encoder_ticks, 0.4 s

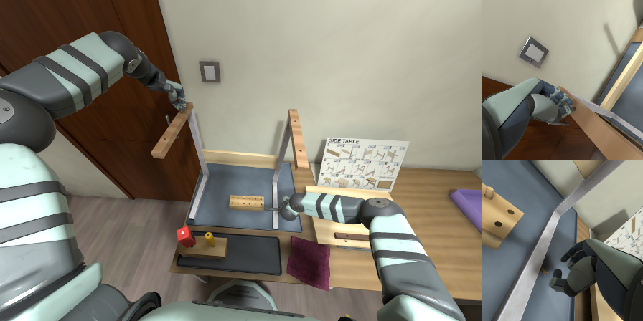R joints 73 27 63 86 41 49 -20, 518 -169 50, 0 0 -100, 95 -31 0, 9, tips 14 24 90, 15 55 91, 5 37 63, -8 34 56. L joints 135 29 43 60 48 -33 -61, 649 283 512, 0 0 -100, -97 24 0, 0, tips 12 -35 103, 20 -46 105, 5 -41 103, -8 -36 47. Torso joints 830. Base. Head 6 48. Camera 135 8 821, 67 6 -74, 10 -100 0
2881,2358,2761,3027,2519,2601,1817,9,14,24,90,15,55,91,5,37,63,-8,34,56,3581,2379,2537,2735,2592,1675,1354,0,12,-35,103,20,-46,105,5,-41,103,-8,-36,47,830,0,0,2048,2111,2592

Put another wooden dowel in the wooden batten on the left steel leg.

2881,2358,2761,3028,2519,2602,1817,10,14,24,90,15,55,91,6,36,62,-8,34,56,3596,2462,2577,2832,2555,1750,1381,0,14,-46,99,18,-38,102,5,-40,103,-8,-35,48,830,0,0,2048,2111,2592
